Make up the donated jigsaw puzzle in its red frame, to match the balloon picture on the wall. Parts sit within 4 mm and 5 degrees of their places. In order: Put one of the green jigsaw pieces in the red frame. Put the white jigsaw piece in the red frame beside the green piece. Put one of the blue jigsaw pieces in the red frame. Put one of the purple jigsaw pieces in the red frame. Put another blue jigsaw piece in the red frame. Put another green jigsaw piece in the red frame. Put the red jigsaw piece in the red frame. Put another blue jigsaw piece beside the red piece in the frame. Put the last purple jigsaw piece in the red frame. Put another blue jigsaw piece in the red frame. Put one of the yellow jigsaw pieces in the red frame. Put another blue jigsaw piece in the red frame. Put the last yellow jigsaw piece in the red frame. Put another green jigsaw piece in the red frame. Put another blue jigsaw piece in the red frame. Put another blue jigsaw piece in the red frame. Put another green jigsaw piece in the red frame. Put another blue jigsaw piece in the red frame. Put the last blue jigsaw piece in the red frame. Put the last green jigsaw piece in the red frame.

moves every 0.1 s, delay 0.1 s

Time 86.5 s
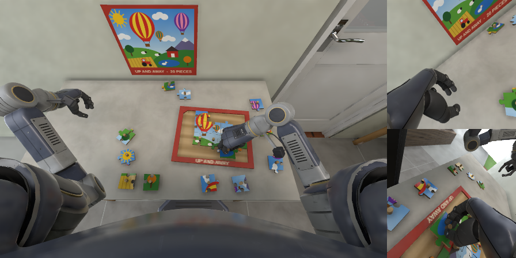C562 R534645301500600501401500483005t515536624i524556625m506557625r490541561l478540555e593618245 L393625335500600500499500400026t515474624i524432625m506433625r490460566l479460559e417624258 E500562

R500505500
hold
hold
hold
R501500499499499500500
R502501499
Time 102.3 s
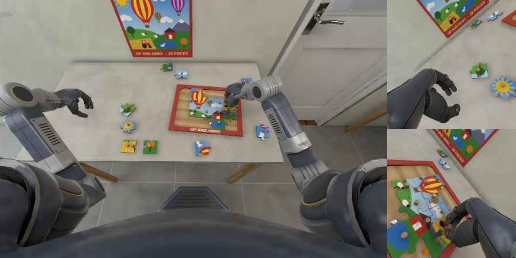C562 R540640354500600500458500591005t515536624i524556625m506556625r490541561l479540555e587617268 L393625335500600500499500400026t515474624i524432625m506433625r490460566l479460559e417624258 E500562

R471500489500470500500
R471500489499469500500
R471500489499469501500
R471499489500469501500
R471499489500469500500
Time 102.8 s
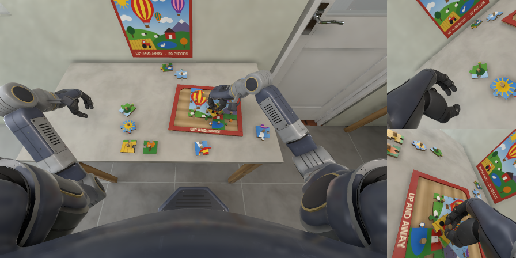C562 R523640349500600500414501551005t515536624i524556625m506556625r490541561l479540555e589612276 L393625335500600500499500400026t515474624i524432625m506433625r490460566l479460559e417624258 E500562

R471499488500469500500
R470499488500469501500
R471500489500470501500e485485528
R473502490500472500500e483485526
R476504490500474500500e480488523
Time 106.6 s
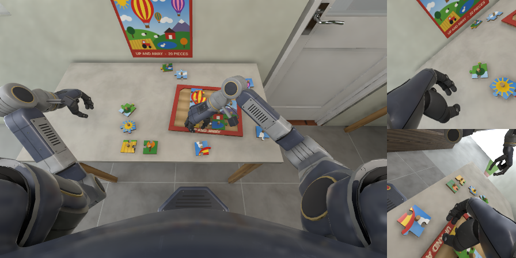C563 R504643322499600501402499483027t515526625i524567625m507567626r490540565l478540558e584611283 L393625335500600500499500400026t515474624i524432625m506433625r490460566l479460559e417624258 E500562

R510514463500512499500
R506513476500508499500l501500501
R503509487499504499500
hold
hold
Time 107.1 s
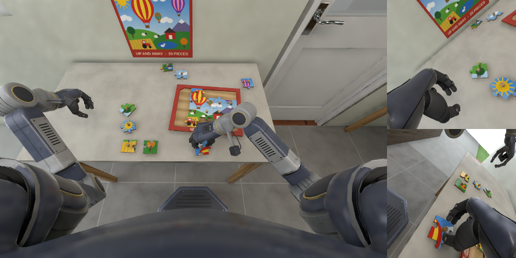C562 R508649308500600500400500500027t515526625i524567625m507567626r490540566l479539560e586621260 L393625335500600500499500400026t515474624i524432625m506433625r490460566l479460559e417624258 E500562

hold
R501505500t500505500i500497501m500495500
R501511500t500512500i500489501m500489500
R500511499t500506499i500498500m499497499r500500499l500500499
R500508499i500496499m500497499r499500500l500499500
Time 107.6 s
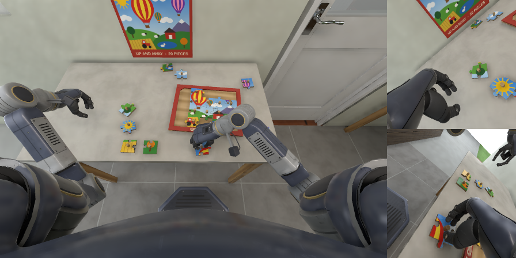C562 R508652308500600500400500500013t515533625i524561626m507560626r490540566l479539560e586621259 L393625335500600500499500400026t515474624i524432625m506433625r490460566l479460559e417624258 E500562

R501504499t500501499i500496499m500498499r499500500
Rt500505499i500493499m500496499r500500499l500500499
Rt500502501i500496500m500497501r501500500l500501500
Rt500502501i500499500m500498501
Rt500500499m499500500
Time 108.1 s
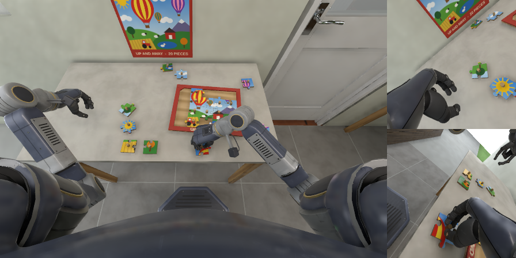C562 R508653308500600500400500500007t515535624i524556625m506558625r490540565l479539559e585622258 L393625335500600500499500400026t515474624i524432625m506433625r490460566l479460559e417624258 E500562

Rt500502499i499499500m500500499r500501498l500500498
Rt500505499i499496500m500497499r500500497
R500499499t500504499i499496499l500500497
R500491499r499500497
R501483501500501500500l501501498
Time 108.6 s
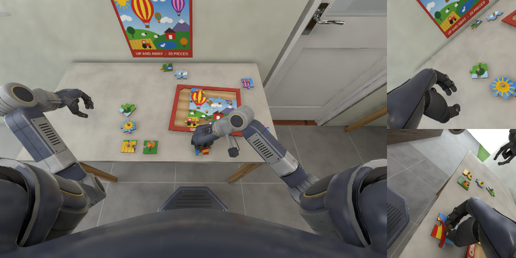C562 R508653308500600500400500500005t515536624i523555626m506557625r491540563l478540557e585622258 L393625335500600500499500400026t515474624i524432625m506433625r490460566l479460559e417624258 E500562

R502478507500506500500t501504499r500501498
R502476516500512500500
R504480527500518500500
R505486536500524500500
R506492541500528500500
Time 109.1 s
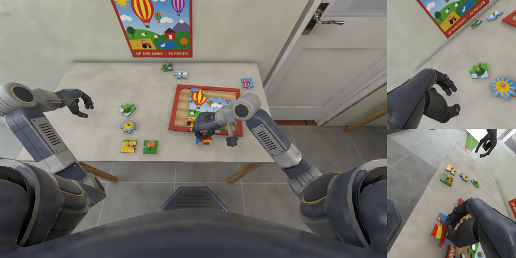C562 R509642318500600500402501522005t515536624i523555625m506556625r490541561l479541555e585620264 L393625335500600500499500400026t515474624i524432625m506433625r490460566l479460559e417624258 E500562

R506497543501530500500
R507499544501530500500e495497513
R507500544501530500500e495495517
R507500544501531500500e492495519
R506500545501531500500e489495522
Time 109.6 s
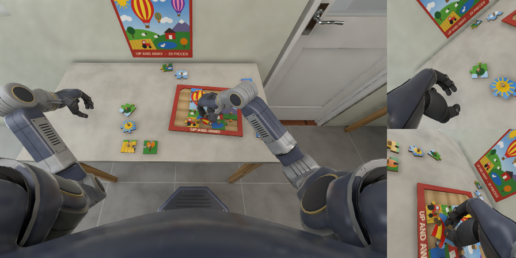C562 R513641342500600499430501572005t515536624i523555625m506556625r490541561l479541555e582618273 L393625335500600500499500400026t515474624i524432625m506433625r490460566l479460559e417624258 E500562

R506500545501531500500e488492524
R507499544501531500500
R507499544501530500500
R507500544501530499500
R507502542501529499500
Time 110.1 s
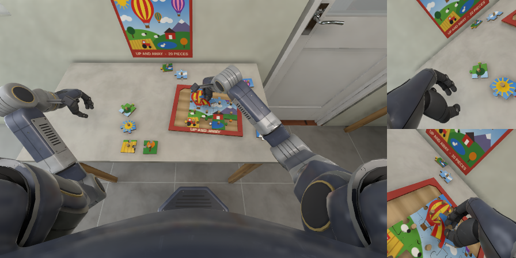C562 R516640367499600499482501598005t515536624i523555625m506556625r490541561l479541555e575613287 L393625335500600500499500400026t515474624i524432625m506433625r490460566l479460559e417624258 E500562

R506504537501526499500t500505499i500498500m500499499
R505506527501520500500
R504509518501513500500
R503513508501506499500
R502515501t500503499e499501500
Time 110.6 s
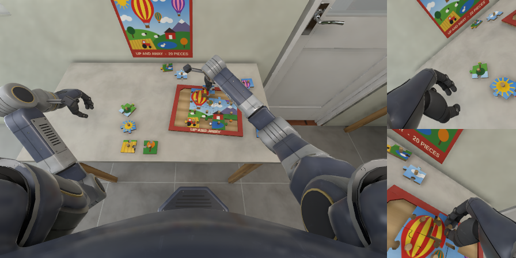C563 R518644383500600499519501598005t515537624i524555626m506557625r490541561l479541555e565606298 L393626335500600500499500400026t515474624i524432625m506433625r490460566l479460559e417624258 E500562

R501512499i500498499e501501499
Rt501502499r500500501l500499500
R501501499i500499499l500499501
Rt501504499
Ri499498499
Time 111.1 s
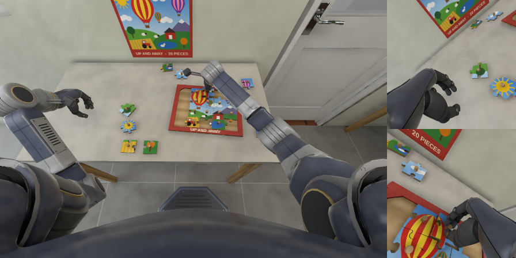C563 R518648384500600500520500598005t516536624i524555625m506557625r491541561l479540556e564607298 L393625335500600500499500400026t515474624i524432625m506433625r490460566l479460559e417624258 E500562

Rr499500499l500500499
hold
R501500498501499500500
R501501497501498499500
R501502498
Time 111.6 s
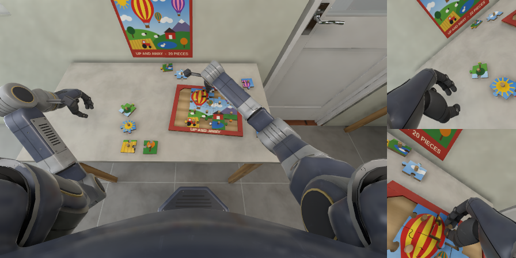C563 R518649383501600500519499598005t516536624i524555625m506557625r490541561l478540555e564607297 L393625335500600500499500400026t515474624i524432625m506433625r490460566l479460559e417624258 E500562

R500503499
R500505499
R500505499
R500505499500499500500
R501504499
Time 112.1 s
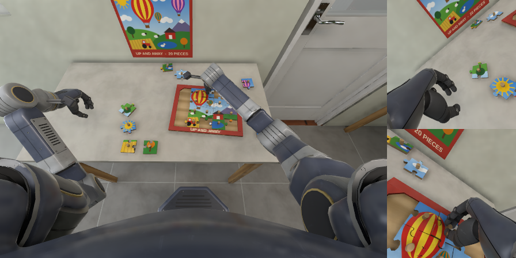C563 R518651383501600501518499598005t516536624i524555625m506557625r490541561l478540555e564608297 L393625335500600500499500400026t515474624i524432625m506433625r490460566l479460559e417624258 E500562

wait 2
Rt500503499i500498500
R500499499t500501500i500499500m500499500
Rt500499500i500501500m500501500
Rt500498500i500502500m500502500
R501497499t500497500i500504500m500504500
R501495499t500495500i500505500m500505500
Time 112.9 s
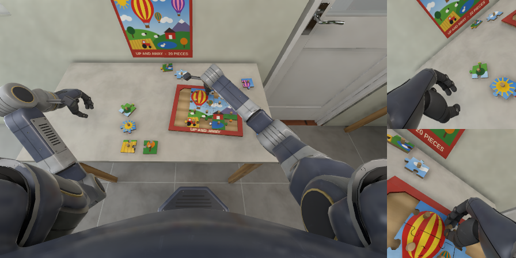C563 R518652383501600501517499599008t515535624i524557626m506559625r490541561l478540555e564608296 L393625335500600500499500400026t515474624i524432625m506433625r490460566l479460559e417624258 E500562

R501488499t500492500i500510500m500508500r500500502l500500502
R499482498r500499503
R492480492500498500500
R483481484500495500500r500500502l501500502
R472488475500493500500m500501500r500500502
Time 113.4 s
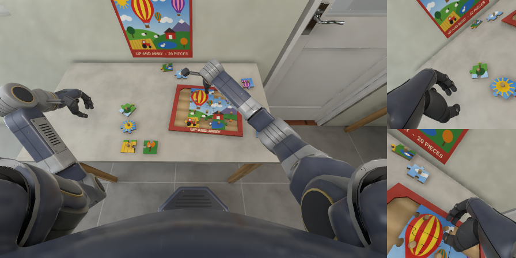C563 R515644381501600501515499599025t515527624i524567626m506567625r490540563l478540557e564607297 L393625335500600500499500400026t515474624i524432625m506433625r490460566l479460559e417624258 E500562

R462496468500492500500e493504498
R456500464500491500500r500500502l500500501
R454500461500490500500
R454500460499489500500
R453499461499489501500
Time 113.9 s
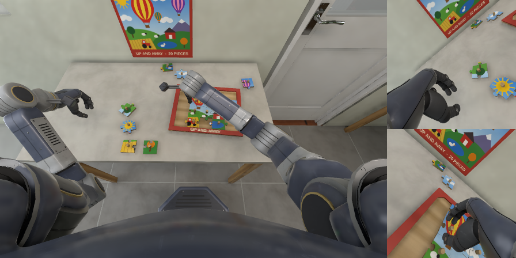C563 R493642362501600501497499600026t515526624i524567626m507568625r490540566l478539559e560610296 L393625335500600500499500400026t515474624i524432625m506433625r490460566l479460559e417624258 E500562

R453499461500490501500e481499502
R454500461500490500500e479497503
R454500461499489500500e476497503
R453499461499489501500e474496502
R454499461500490501500e472495501
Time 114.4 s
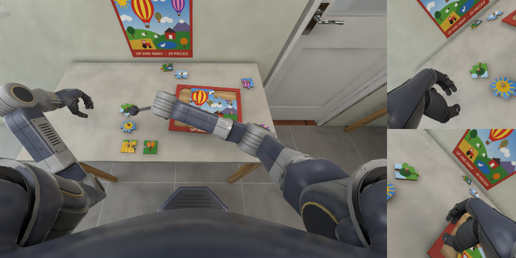C562 R466642341501600500477500597026t515526624i524567626m507568625r490540566l478539559e548610296 L393625335500600500499500400026t515474624i524432625m506433625r490460566l479460559e417624258 E500562

R454499460500490500500e469493500
R454499460500489500500e467492499
R454500462500489501500e467491497
R457505464500490501500e468492494
R461510467499492501500e471494492
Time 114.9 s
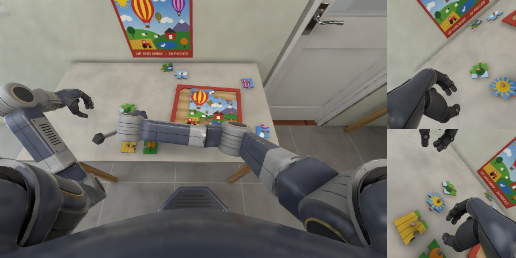C562 R439643320501600501458500591026t515526624i524567626m507568625r490540566l478539559e531606296 L393626335500600500499500400026t515474624i524432625m506433625r490460566l479460559e418624258 E500562

R471513474499494501500
R482513484500495501500
R492508492
hold
hold
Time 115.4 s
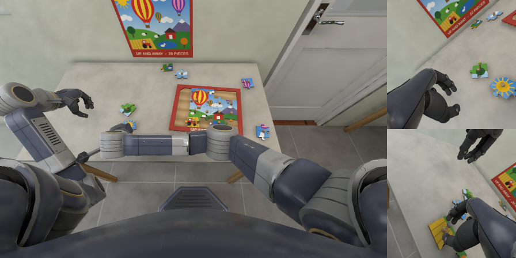C562 R428648310500600500450500586026t515526624i524567626m507568625r490540566l478539559e520604292 L393625335500600500499500400026t515474624i524432625m506433625r490460566l479460559e418624258 E500562

hold
hold
hold
R501505499t500507500i500494500m500492500
R502511499t500511500m500489500
R502511499i499494500m500493500
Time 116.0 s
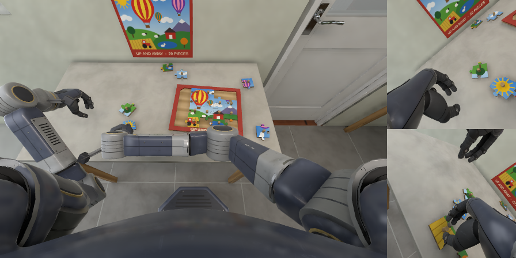C562 R428650310500600500450500586020t515530624i524564626m507564625r490540566l478539559e520605292 L393625335500600500499500400026t515474624i524432625m506433625r490460566l479460559e418624258 E500562

R501508499t500503500i499494500m500495500
Rt500499500i500498500m500499500
R501501499t500503499i500497499m500497499r500501498l501500499
Ri500498499m500497499r500500497l501500498
hold
Rr500500497l500500498
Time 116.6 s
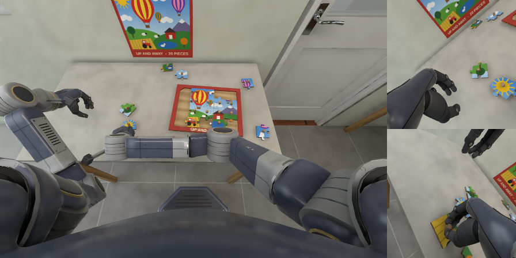C562 R428653310500600500450500586006t515536624i524558625m507556625r490540564l479540558e521606291 L393625335500600500499500400026t515474624i524432625m506433625r490460566l479460559e418624258 E500562

Rl500500498
Rr500501498
R501498499t500503499
R501491499
R502482500
R509477504
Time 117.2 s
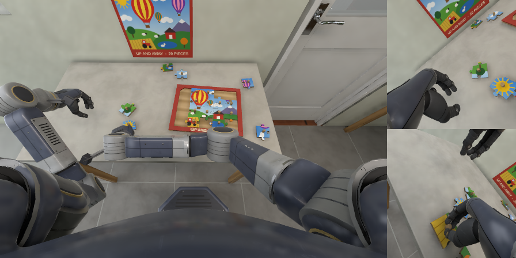C562 R428651310500600500450500586006t515537624i524558625m507556625r490541561l479540556e521605291 L393625335500600500499500400026t515474624i524432625m506433625r490460566l479460559e418624258 E500562

R518476509
R529480515500501500500e523501512
R538485520
R544491523500501499500
R546497524500501499500
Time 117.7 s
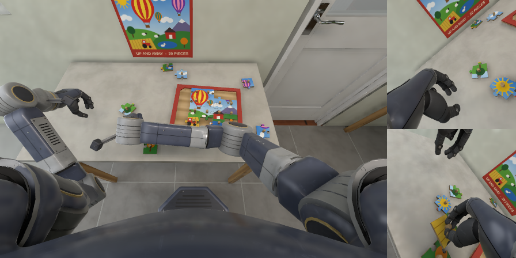C562 R442640318499600500451500587006t515537624i524558625m507556625r490541561l479540556e531606296 L393625335500600500499500400026t515474624i524432625m506433625r490460566l479460559e418624258 E500562

R546500524500501500500
R546500524500501500500e538508496
R546499525500501500500e536506495
R546500524500501499500e533507492
R543502523500501499500e530506490
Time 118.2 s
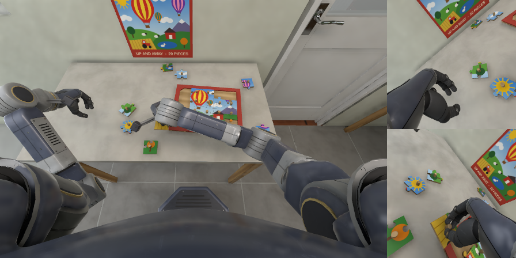C562 R468640332500600500453500588006t515537624i524558625m507556625r490541561l479540556e552612294 L393625335500600500499500400026t515474624i524432625m506433625r490460566l479460559e417624258 E500562

R539503521500501500500e526505489
R530506515500501500500e519505490
R520509509
R510513504
R503515501
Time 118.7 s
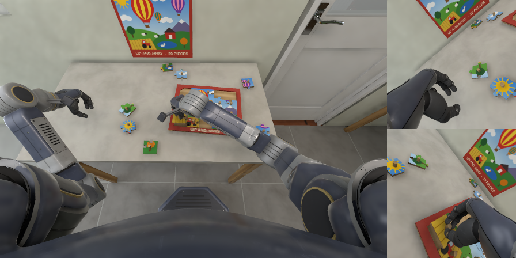C562 R484644341500600500454500589006t515537624i524558625m507556625r490541561l479540556e565616288 L393625335500600500499500400026t515474624i524432625m506433625r490460566l479460559e417624258 E500562

R500511499
hold
R501500500
hold
R501499499
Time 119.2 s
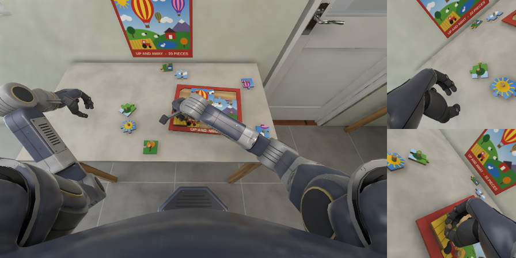C562 R484648342500600500454500589006t515537624i524558625m507556625r490541561l479540556e565617285 L393625335500600500499500400026t515474624i524432625m506433625r490460566l479460559e417624258 E500562

hold
R501500499500501500500
R502500499501503501500
R503501498502504501500
hold
R501501499
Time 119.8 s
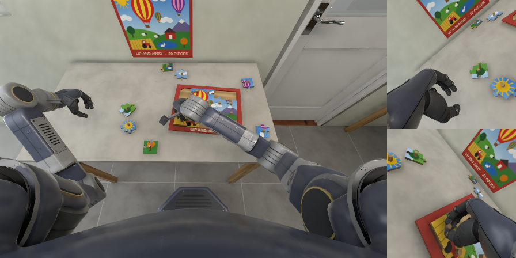C562 R485649341499600502457498590006t515537624i524558625m507556625r490541561l479540556e565618284 L393625335500600500499500400026t515474624i524432625m506433625r490460566l479460559e417624258 E500562

R501501499
R501502499
R501504499
R501505499
R501505499
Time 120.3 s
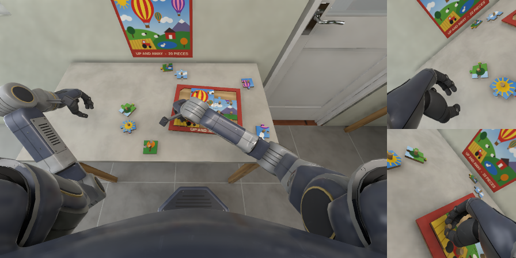C562 R485650341499600502458498591006t515537624i524558625m507556625r490541561l479540556e565619283 L393625335500600500499500400026t515474624i524432625m506433625r490460566l479460559e417624258 E500562

R500504499
R500502499500499501500
hold
R501500499500500500500
hold
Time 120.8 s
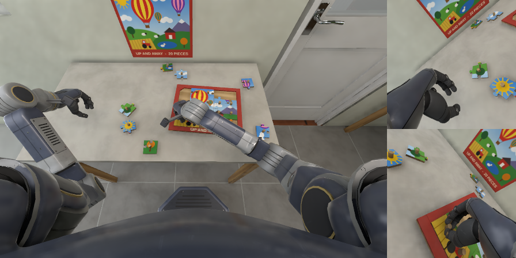C562 R484652341499600502457498590006t515537624i524558625m507556625r490541561l479540556e565619282 L393625335500600500499500400026t515474624i524432625m506433625r490460566l479460559e417624258 E500562

Rt500502500
R501499499t500501500i500499500m500499500
Rt500499500i500501500m500501500
R501499499t500498500i500502500m500502500
Rt500496500i500504500m500504500
R501497499t500495500i500505500m500505500
R501494499t500493500i500507500m500509500r500500502l500500502
R500488499t500494500m500508500
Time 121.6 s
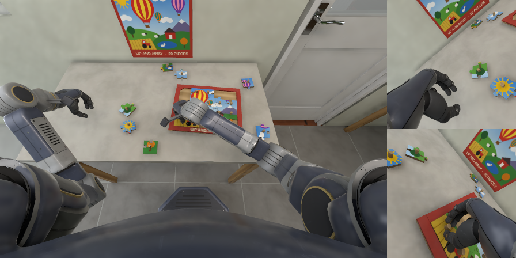C562 R485651341499600502457498590015t515532624i524563625m507561625r490541561l479540556e565619282 L393625335500600500499500400026t515474624i524432625m506433625r490460566l479460559e417624258 E500562

R499483498r500500502
R493481492r500500502l500500502e497493511
R485481484500499500500r500500502
R475488473500498500500r500500502
R467496465500497500500t500499500
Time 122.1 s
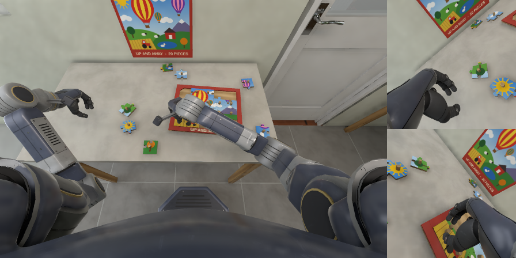C563 R479642336499600502456498590026t515527624i524567625m507568625r490541565l478539559e563617287 L393625335500600500499500400026t515474624i524432625m506433625r490460566l479460559e417624258 E500562

R461500460499497499500
R459501459499497499500e469495509
R462505461e471495506
R466510465500498500500e473497502
R474514473
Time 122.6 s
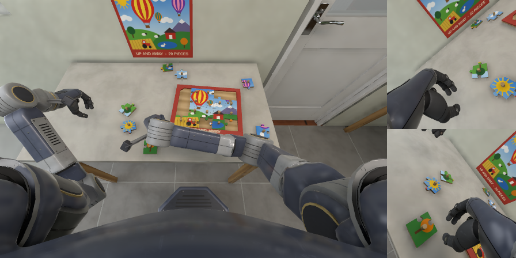C562 R458644315500600501452500588027t515526624i524567625m507568625r490541566l478540559e548615290 L393626335500600500499500400026t515474624i524432625m506433625r490460566l479460559e418624258 E500562

R484514482500498500500
R493508490
hold
hold
hold
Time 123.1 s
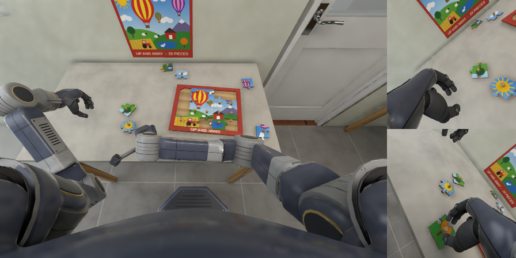C562 R452648309500600500450500587027t515526624i524567625m507568625r490541566l478540559e542615289 L393625335500600500499500400026t515474624i524432625m506433625r490460566l479460559e417624258 E500562

hold
R501506500t500503500i500496500m500496500
R501511500t500511500i500489500m500489500
R501511500500500501500t500502500i500498500m500499500
R501508499t500504499i499498499m500499499r500500498l501500499
Rt500503500i500496500m500496500r500499500l501500501
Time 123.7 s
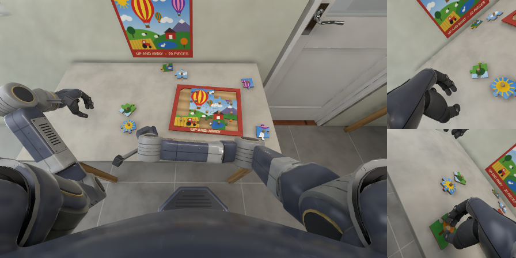C562 R452652309500600500450500587013t515533624i524560626m507561625r490541566l478540559e543616288 L393625335500600500499500400026t515474624i524432625m506433625r490460566l479460559e417624258 E500562

R501501499t500503500i500496500m500496500
Ri500496500m500496500r500500501
Rt500501500i500499500m499500500
Rt500503499i500498499m499498499r500501499l500500499
Rt500502500i500499500m500498500r500500501
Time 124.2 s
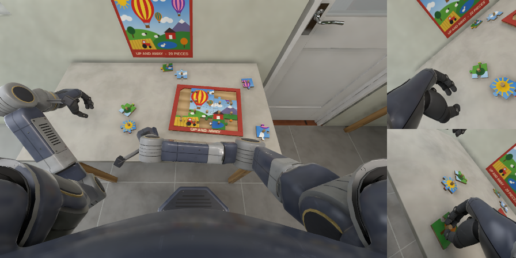C562 R452654309500600500450500586008t515534624i524557625m506558625r490540566l479540560e543617287 L393625335500600500499500400026t515474624i524432625m506433625r490460566l479460559e417624258 E500562

Rm500499500r499500500
R501498499t500502500i499498500r500500498l500500498
R501491499t500503499m500498499r500500497l500500497
R502482500i500497499r500500497
R510477502t501503499r500500497l500500498
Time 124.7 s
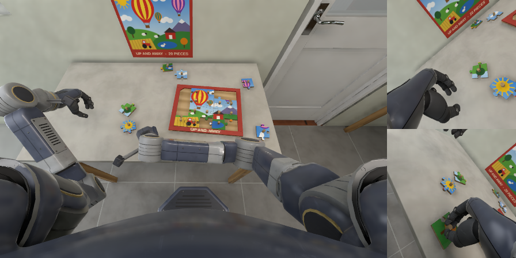C562 R452651309500600500450500586006t515536624i523556625m506557625r490540563l479540557e543617288 L393625335500600500499500400026t515474624i524432625m506433625r490460566l479460559e417624258 E500562

R522477505500501500500r500501498e513498505
R535480509i499499500
R546485512500501500500r500501499
R552492514499502499500
R554497515499502499500e539511476
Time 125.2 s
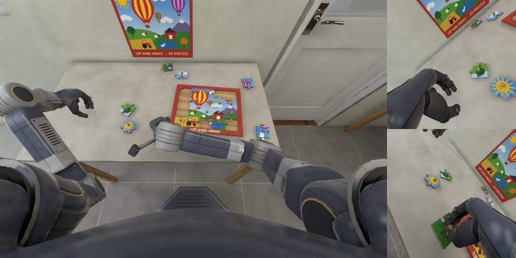C562 R469641314499600500451499587006t515536624i523556625m506557625r490541561l478540555e554618286 L393625335500600500499500400026t515474624i524432625m506433625r490460566l479460559e417624258 E500562

R555500515500502500500e538511470
R556500515e533510465
R556500515500501499500e528507465
R556500515500502499500e524504467
R556500516e521502470
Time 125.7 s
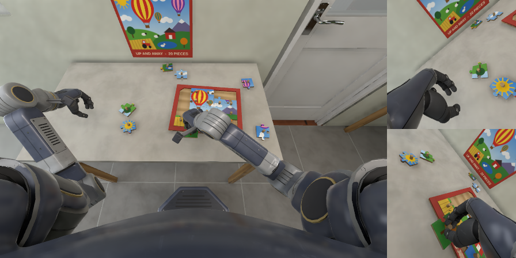C562 R499640323499600500454500589006t515536624i523556626m506557625r490541561l478540555e573624268 L393625335500600500499500400026t515474624i524432625m506433625r490460566l479460559e417624258 E500562

R556500516500502499500e520499474
R556500516500503499500e520496479
R555501515
R552502514499502500500
R547504513
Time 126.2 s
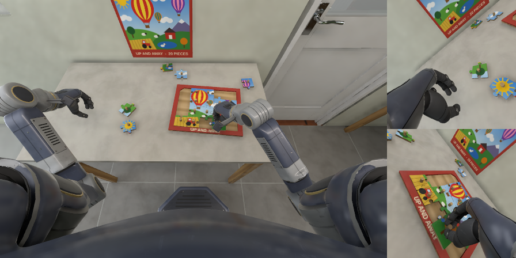C562 R530641332500600500457500590006t515536624i523556626m506557625r490541561l478540555e584623254 L393625335500600500499500400026t515474624i524432625m506433625r490460566l479460559e417624258 E500562

R536506510500501500500
R523509506t499503499
R511513502500501499500
R503515499
R500511499
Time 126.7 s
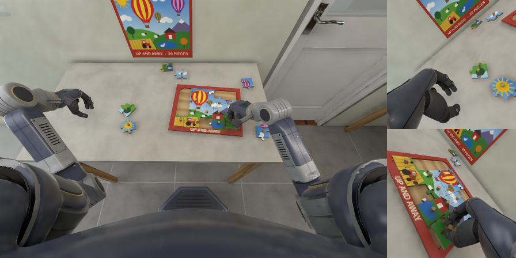C562 R543646336500600499459501591005t515536624i523555625m506557625r490541561l478540555e587622248 L393625335500600500499500400026t515474624i524432625m506433625r490460566l479460559e417624258 E500562

hold
hold
hold
R500501498502500503500e500500494
R500501498503499505500e498501488
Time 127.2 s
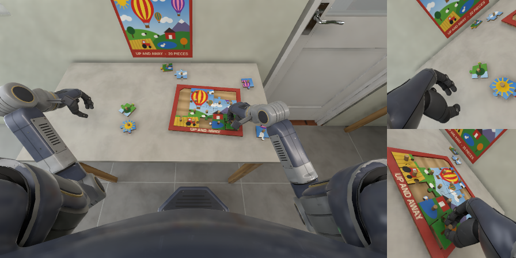C562 R543648336500600500459500591005t515536624i523555625m506557625r490541561l478540555e586623247 L393625335500600500499500400026t515474624i524432625m506433625r490460566l479460559e417624258 E500562

R501502498502500504500
R501503499
R500505500
R500506499
R501505499
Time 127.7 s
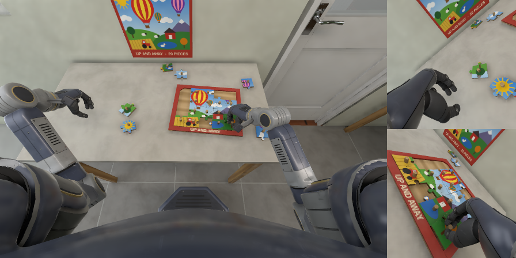C562 R543651336495600502459496591006t515536624i523555625m506557625r490541561l478540555e585623243 L393625335500600500499500400026t515474624i524432625m506433625r490460566l479460559e417624258 E500562

R501504499
R501504499
hold
hold
R501499499
R501495499
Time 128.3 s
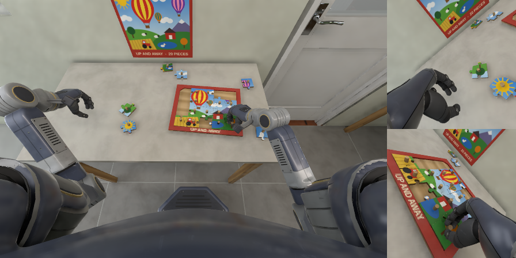C562 R543651336495600503459495591006t514535624i523555625m506557624r490541561l478540555e584624242 L393626335500600500499500400026t515474624i524432625m506433625r490460566l479460559e417624259 E500562

R500492499498500497500t501504499
R500492499498500495500
R499494500499500497500
hold
hold
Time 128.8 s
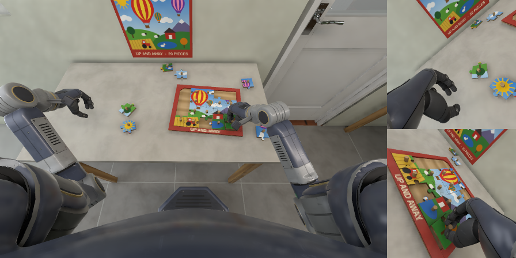C562 R543648336500600500459500591006t515536624i523555625m506557625r490541561l478540555e586623246 L393625335500600500499500400026t515474624i524432625m506433625r490460566l479460559e417624258 E500562

hold
R501501499498500503500
R502503499496500506500
R501504500
R500504500
